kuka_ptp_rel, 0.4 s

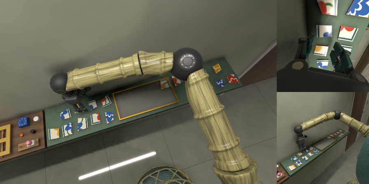R joints 111 4 74 83 113 80 1, 723 221 60, -1 -1 -100, -95 30 1, 62. Torso joints 506. Base. Camera 320 42 856, 39 -13 -91, -39 -92 -4

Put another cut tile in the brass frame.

PTP_REL {A1 -0.94, A2 -3.67, A3 0.08, A4 -4.19, A5 0.18, A6 -0.03, A7 0.60}
